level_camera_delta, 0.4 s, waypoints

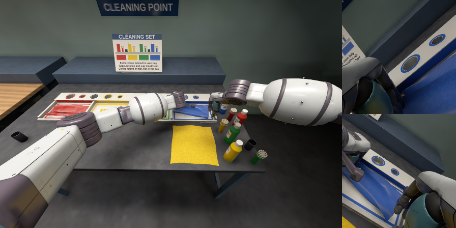R 246 509 516, 0 100 1, 1 -1 100, 24, tips 21 36 153, 30 80 154, 6 80 154. L 30 609 681, -14 96 25, -4 25 -97, 0, tips 30 -55 100, 25 -62 154, 8 -54 93. Base. Head 0 46. Camera 633, 0 72 70, 100 0 0

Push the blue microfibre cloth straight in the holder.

R500500501t500500500i500500500m500500500 L499496500500500500500t500500501i500502499m501499500 B500500500 E500500
